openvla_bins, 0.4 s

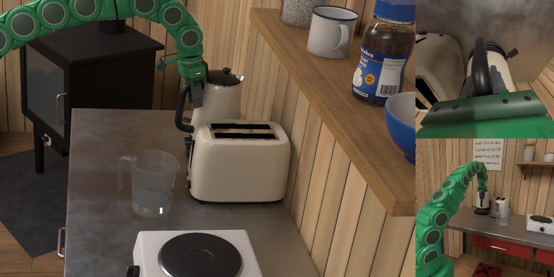R -37 -111 1895, 8 86 51, -41 -44 80, 28. Camera 968, 10 -88 -46

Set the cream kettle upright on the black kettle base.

131 132 131 128 128 128 0
